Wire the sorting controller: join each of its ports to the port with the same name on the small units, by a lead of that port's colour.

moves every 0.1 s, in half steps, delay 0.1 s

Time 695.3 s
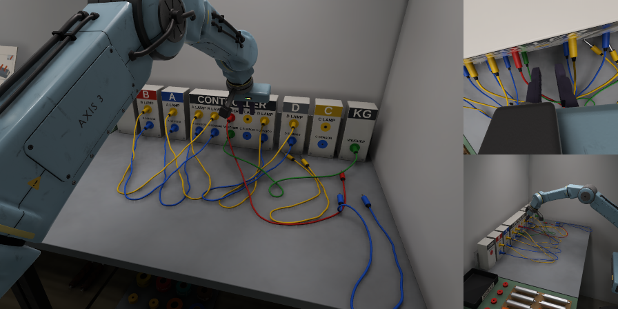C528 R513566446512587547597500475021e476500350

R572516441500502500500
R577520435
R584524430
R586524431502502502500
R583522434
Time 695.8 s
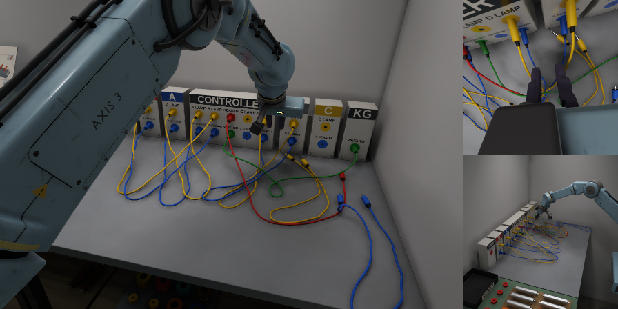C528 R533570430513587548597500474021e486497342

R584524432
R584524432
R582524432502502500500
R584524432
R581524434
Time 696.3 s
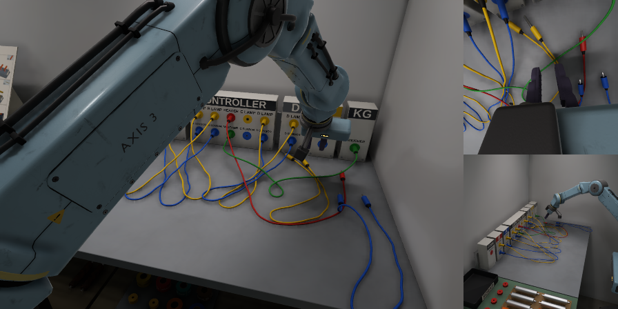C528 R556577412513586549596501473021e503498331

R572524445
R562524457
R540530480500502500500
R522530500
R507518507
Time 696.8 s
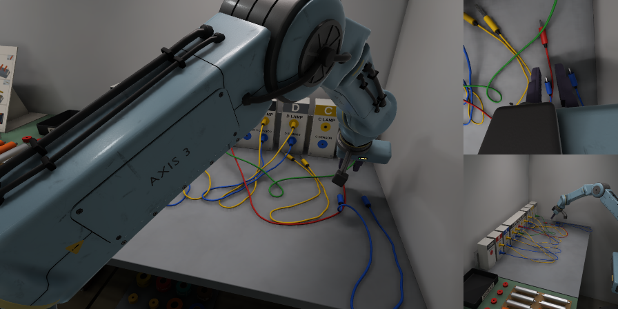C528 R572584402513586549596501472021e515504323

R502506502
hold
hold
R502514512
R504530525
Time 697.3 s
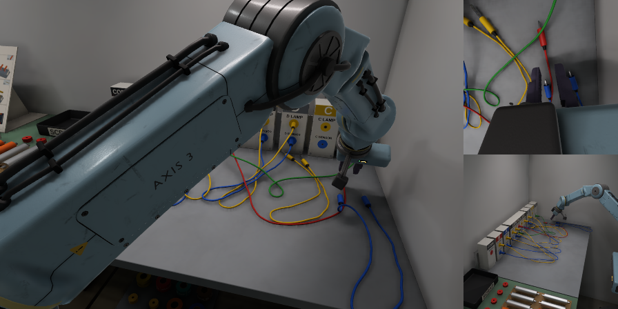C528 R572586403513586549596501472021e515507324

R505546529500500498500
R508548526
R506542525
R506530525
R508514524
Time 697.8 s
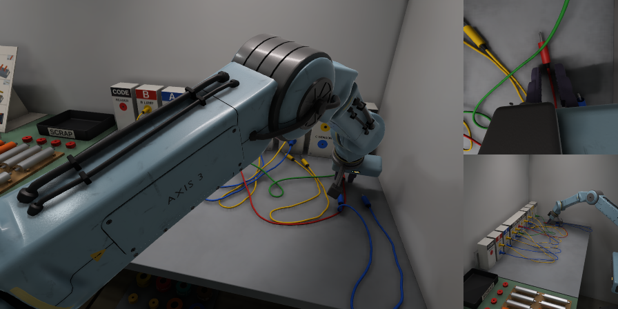C528 R574597410514586549596501472021e517518330

R508506524
R503502517
hold
hold
R500500498500502500479
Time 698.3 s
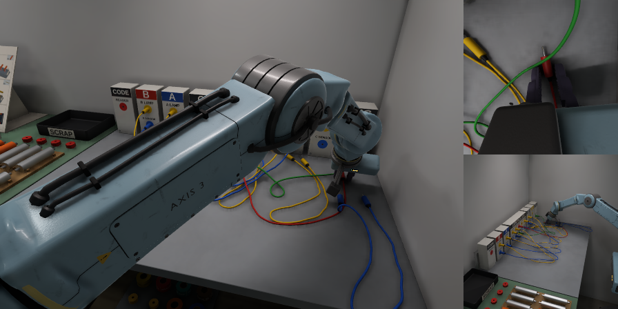C528 R575598414514586549596500472021e517524334

R500500500
hold
hold
hold
hold
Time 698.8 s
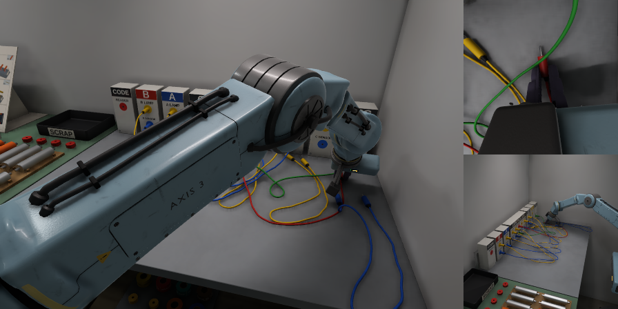C528 R575598414515586549596500471011e517524334

hold
hold
hold
R498494489
R494488477
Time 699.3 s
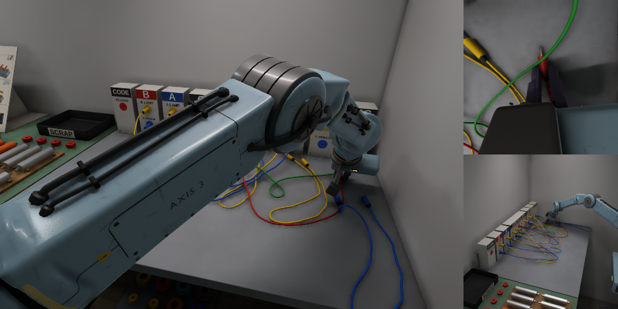C528 R575598414514586549596500471011e517524334

R490484462
R485484455
R486466461
R490444472
R489428480
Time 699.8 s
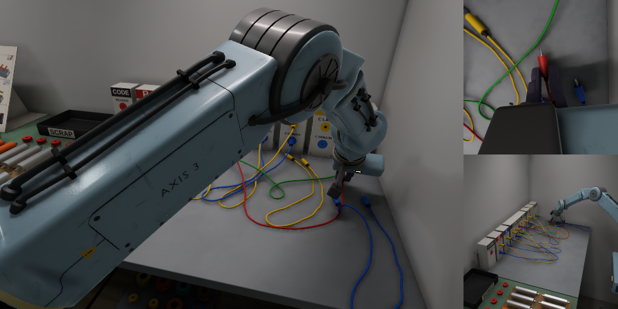C528 R572591404515586549596500471011e516511326

R484416483
R478416488
R475424494
R478442497
R486462498
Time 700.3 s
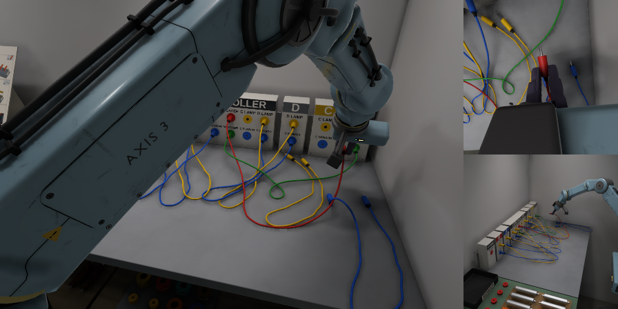C528 R567570401515586549596500471011e509496321

R494482499
hold
hold
hold
B500501500
B500510500
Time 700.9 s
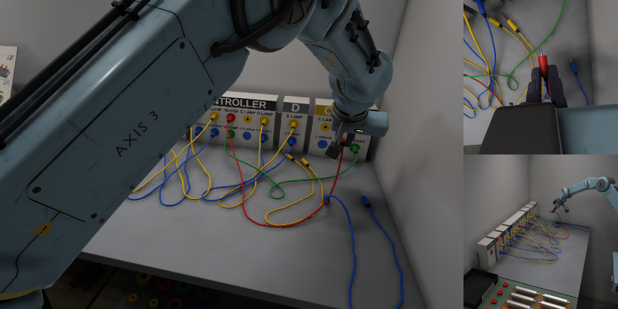C528 R565567400514586549596500471011e507493320

B500524500
B500536500
B500538500
B499529500
B499513500
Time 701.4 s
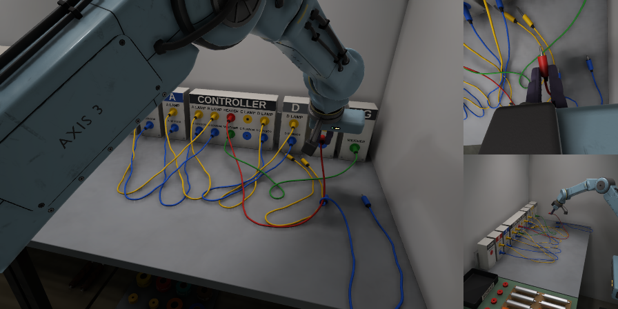C528 R553567404515586549596500471011e495493323

hold
hold
hold
hold
hold
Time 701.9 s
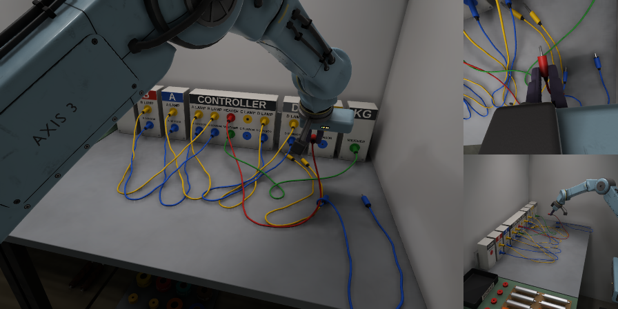C528 R550567404514586549596500471011e491493324

hold
R487490490
R471480477
R453464462
R439456454
R429452452
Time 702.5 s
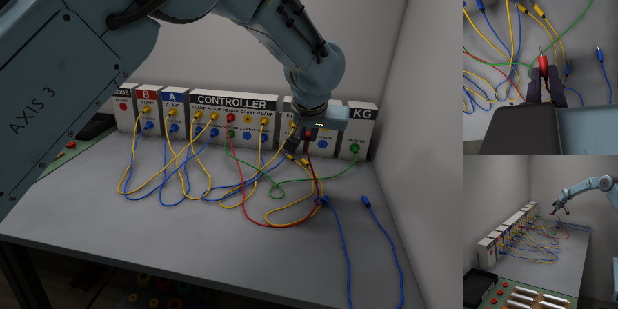C528 R542562398515586549596500471011e484482317

R424454455
R419460463
R411464472500500502500
R405472489503498509500
R398480502503498517500
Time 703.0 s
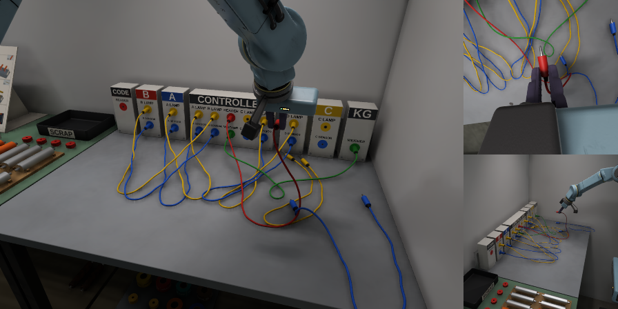C528 R523551388515586549596500471011e471469307

R397488514505498521500
R395494524505498521500
R394498530505498519500
R396500532505496519500
R398500532505496519500
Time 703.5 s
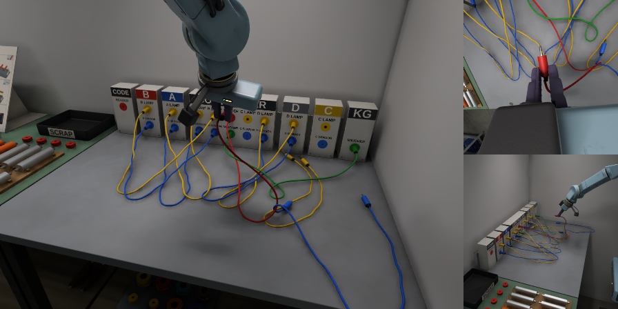C528 R494548392499585553595517473011e461463304

R400500532505498517500
R397502536505498517500
R400504541507498519500
R406506546507498519500
R405508550505498519500
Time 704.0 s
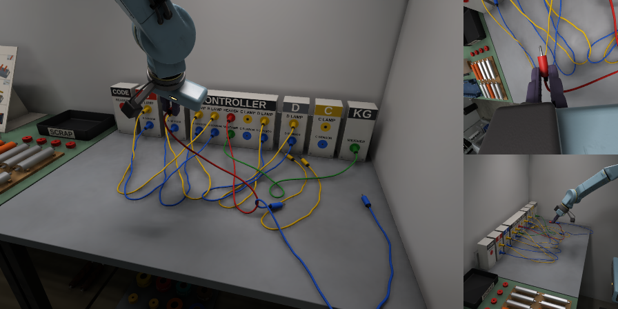C528 R466549401484581557591535476011e457463307

R410512554503498517500
R417516560504498513500
R423520563
R427522565
R432526570
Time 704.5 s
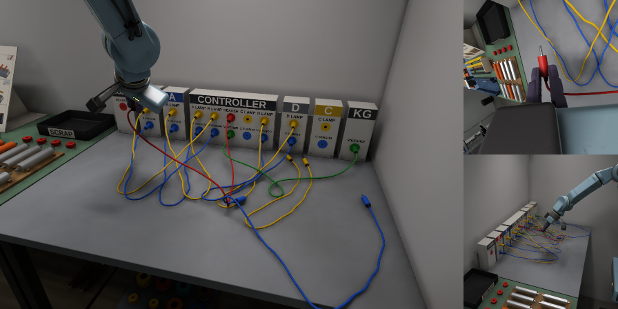C528 R443552416472576559586547479011e456468319

R442528574
R445530578
R447530579
R451532579
R453534580
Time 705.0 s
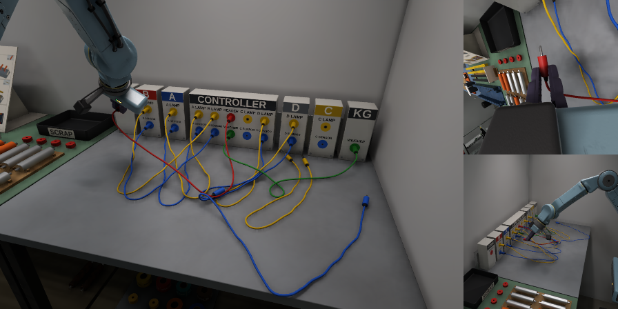C528 R425560436472576559586547479011e445478338

R453534580
R453532578
R460528571
R469526566
R481522558
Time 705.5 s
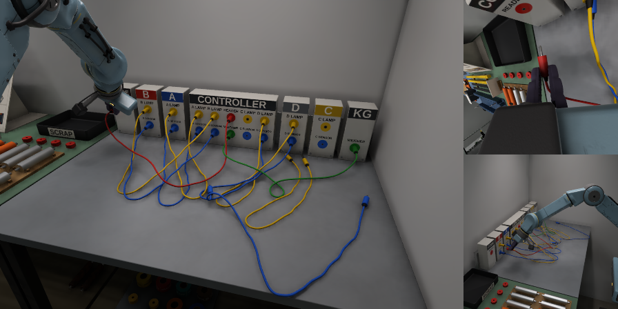C528 R412570459472576559586547479011e430497357

R487520553
R493516545
R496514536
R499508520
hold
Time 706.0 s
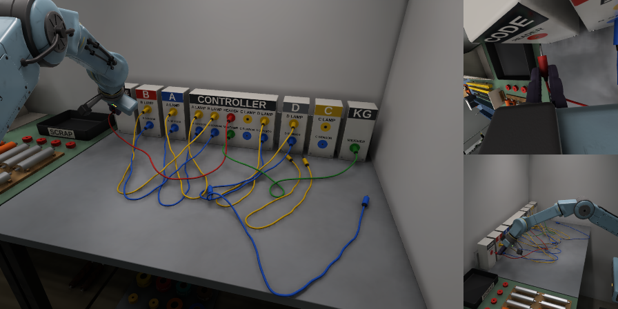C528 R409574471472576559586547479011e427508364

hold
hold
hold
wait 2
R501498504
R503498507
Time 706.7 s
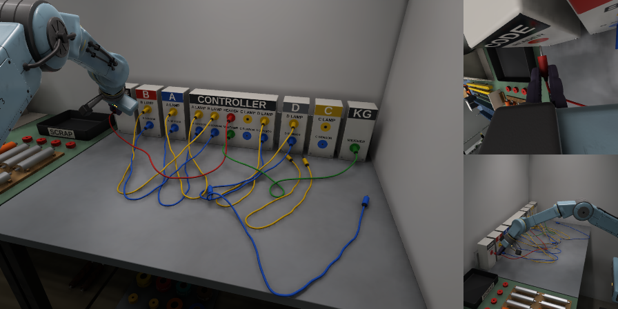C528 R409574471472576559585548479011e427509365

R503500509
R502500511
R502500512
R504500513
R504500513
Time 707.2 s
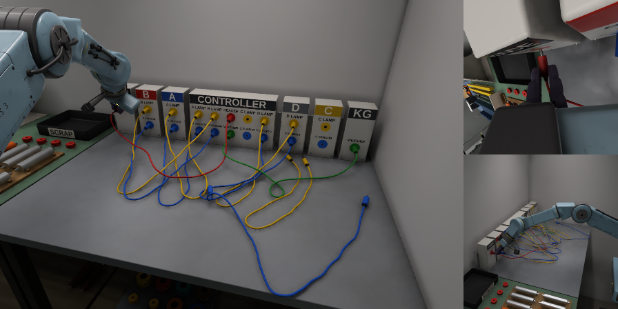C528 R409574474472576559585548479011e426512366

R504502513
R504502513
R506502515
R505502517
R505502517
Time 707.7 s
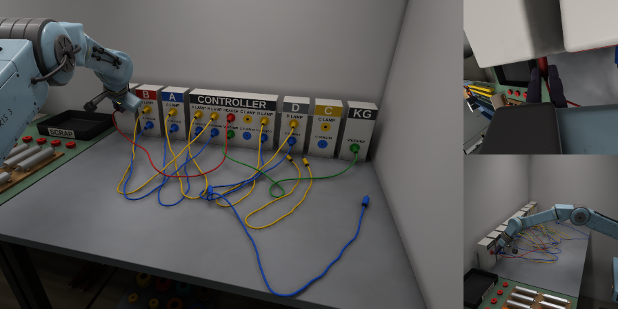C528 R410574476472576558585548479011e426516368

R507502521
R500504502500500500500
R502502500502502498500
hold
R502502500
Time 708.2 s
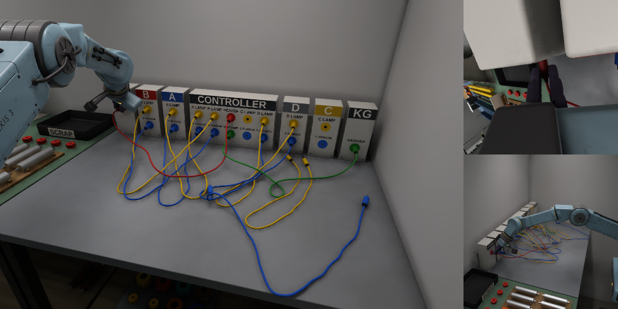C528 R410574477472576558586547479011e426516368

R502502500500500500500
hold
R502502500502500500510
R502500500502502500500
hold
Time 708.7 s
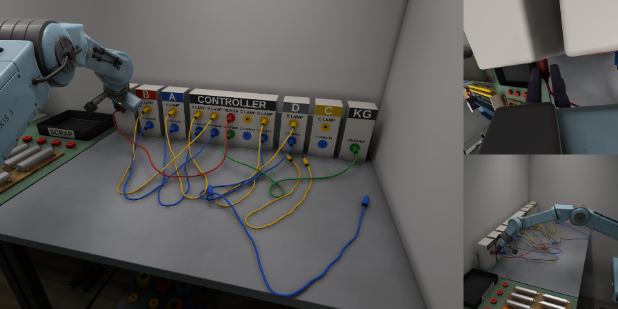C528 R410574477472576559585548479019e426516368

hold
hold
R505490493
R509478481
R520468467
R527468456500498498500
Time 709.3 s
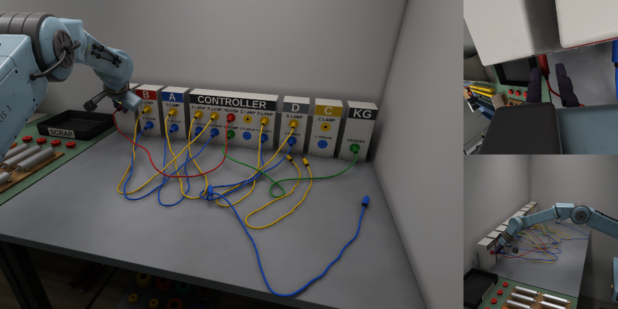C528 R411572475472576559585548479021e427512366

R534484451499496494500
R541500446499494492500
R552510440498492489500
R562514429498492488500
R567514424498492488500
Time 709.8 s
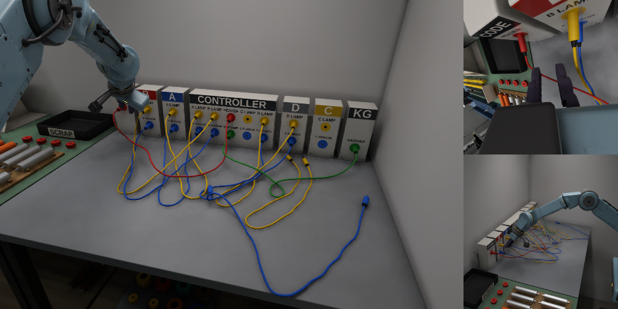C528 R422569461475578558589542482021e435497357

R567514424498492488500
R569516424498492488500
R567516422498490488500
R569516422500490488500
R567514426500492488500
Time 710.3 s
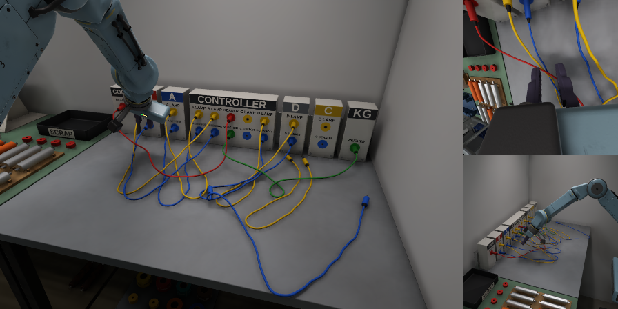C528 R440573440480581555594531489022e450486345

R567516424498492488500
R567514424498492488500
R569514426498492489500
R569516424498492489500
R567516424498492488500
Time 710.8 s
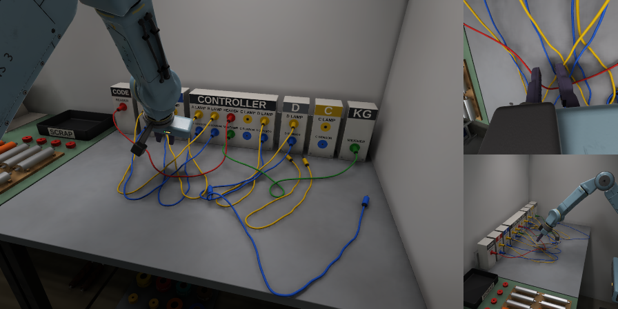C528 R459577420485583554598520496022e464480333

R565514423500492488500
R567514424500490488500
R569516424498490488500
R564516427498492488500
R559514433500494490500
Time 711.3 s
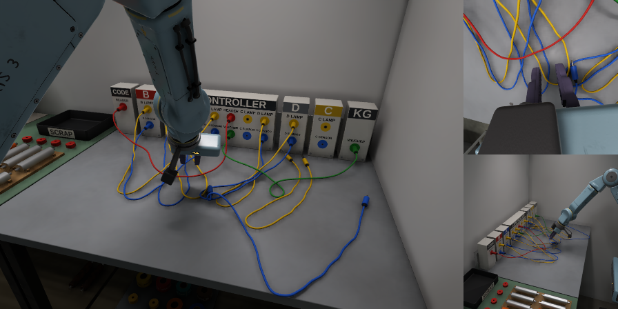C528 R478582399491585552600508505022e478478318

R547510447499494492500
R532508465499496494500
R515504482
hold
R502500500
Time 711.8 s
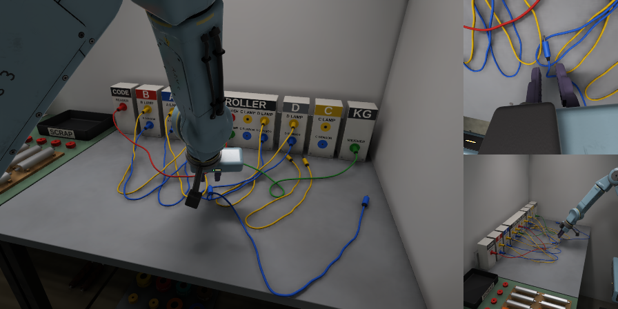C528 R489584387495586551600501509022e485478309

hold
hold
R499510506500498500500
R499524516
R502538525498496500500
R501546531
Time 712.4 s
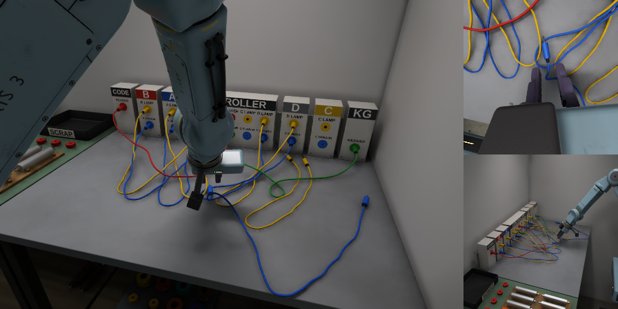C528 R489587389495586551600501510022e486480311

R500542528500498498500
R499532520500498498500
R500524514
R500522510
R499514506
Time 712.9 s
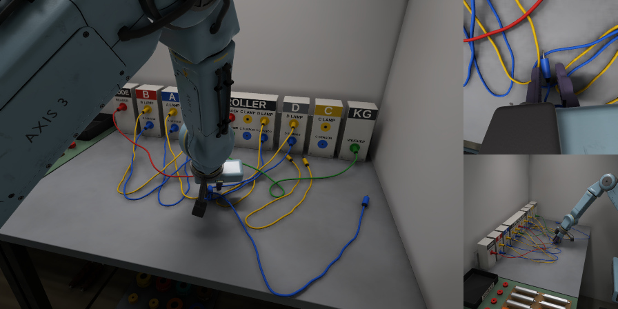C528 R489597395494586550599500512022e490489321

hold
R500502502500500500478
hold
hold
hold
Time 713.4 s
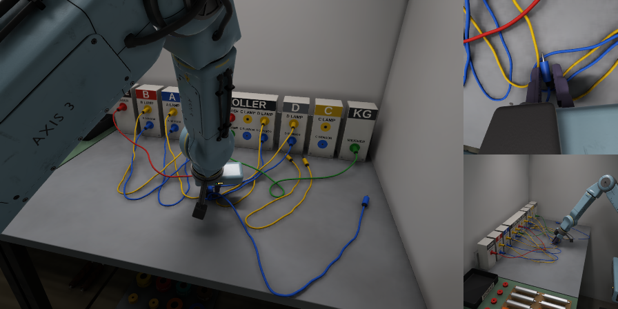C528 R489598396494586551599500512012e490489321

hold
hold
hold
hold
R499486492
R503468484
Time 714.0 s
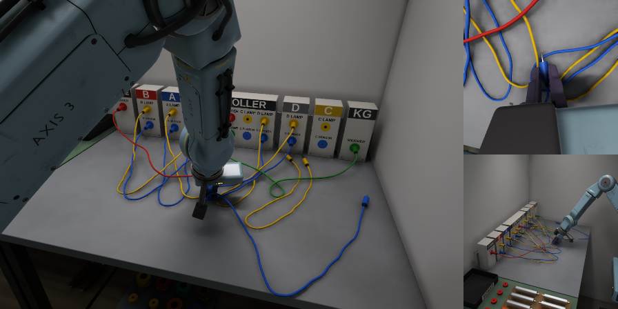C528 R489598396494586551599500512011e490489321

R507448481
R510442487
R515448510500504500500
R520462538498512498500
R525472569498516498500
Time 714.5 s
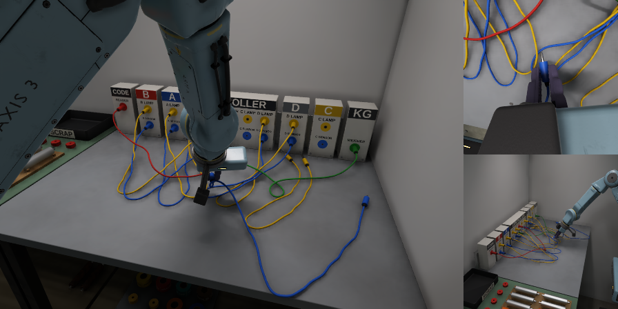C528 R492586394495586551599500511011e485481314

R530470588499518496500
R535470597499518496500
R533468596499518496500
R535468599499518496500e449530577
R533470596499520496500
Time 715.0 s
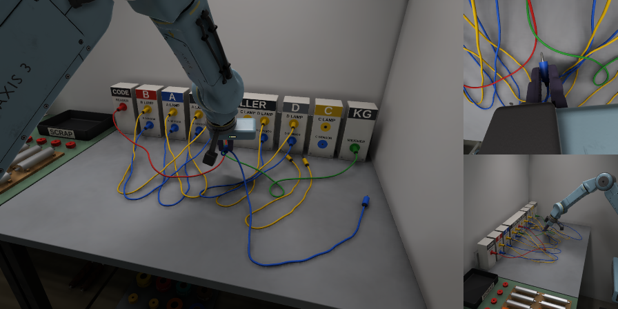C528 R499577416505587549600497495011e473484331

R533470594501520496500
R534474591501518494500
R527494573499514496500
R519514558498510498500
R518536539
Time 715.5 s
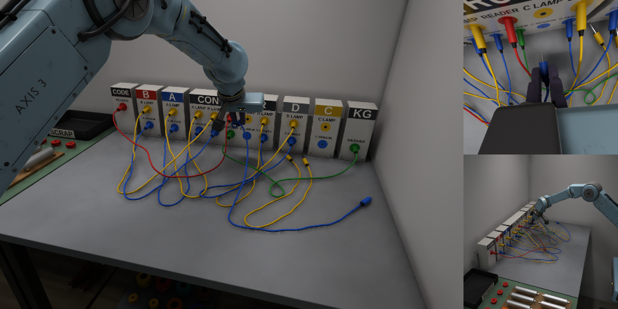C528 R507571440516587547598494479011e464497350

R514548525
R512554516
R510552514
R509548509
R505538507
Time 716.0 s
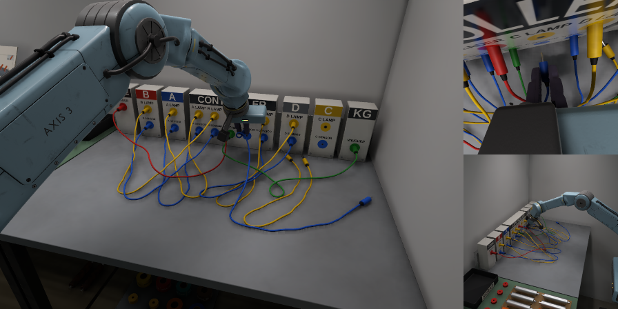C528 R511583448517587546597494477011e467511357

R501520504
R502506502
hold
hold
R500500500502500498500
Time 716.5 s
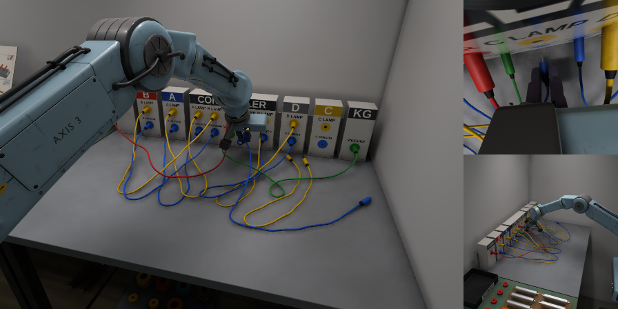C528 R512588449517587546597494477011e468515358

R502502502511500498500
R501504506519500497500
R503502509515500496500
R502500511
R502500511
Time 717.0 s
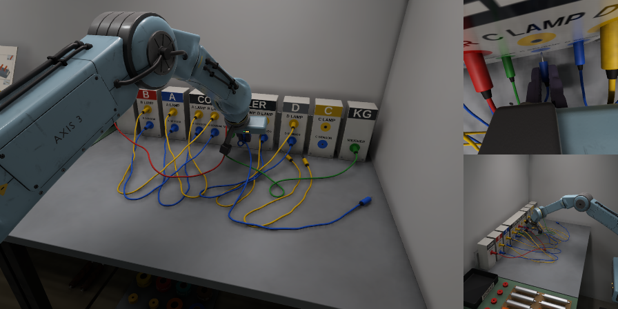C528 R512589450519582555597494476011e469513357

R502500511
R504500513
R504502513
R504502513
R504502513
